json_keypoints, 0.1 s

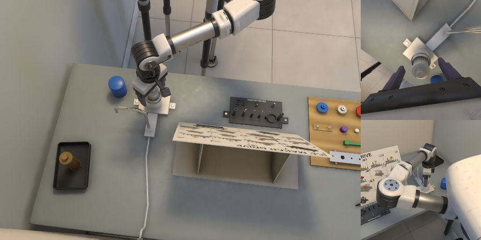R 618 90 950, 1 1 -100, 93 -36 0, 85. Base. Camera 1035 325 1901, -35 -11 -93, -32 95 0
{"arm": {"points": [617.3, 88.0, 1069.6, 569.0, 108.2, 949.4, 667.6, 70.8, 949.8]}, "base": [0.0, 0.0, 0.000]}

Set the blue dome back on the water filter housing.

{"arm": {"points": [617.4, 88.0, 1072.3, 568.9, 108.2, 952.2, 667.4, 70.8, 952.4]}}
